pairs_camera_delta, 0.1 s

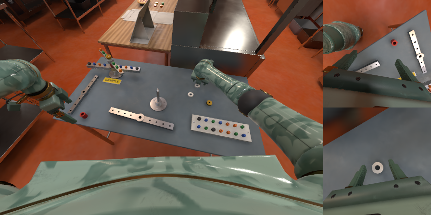R 261 -179 772, 23 9 97, 88 40 -25, 64. L -403 13 494, 2 51 86, -52 -73 44, 110. Base. Camera 618, 0 -51 -86

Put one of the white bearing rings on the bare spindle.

R: position x=-2 y=+3 z=+4 | L: position x=+0 y=+0 z=+0
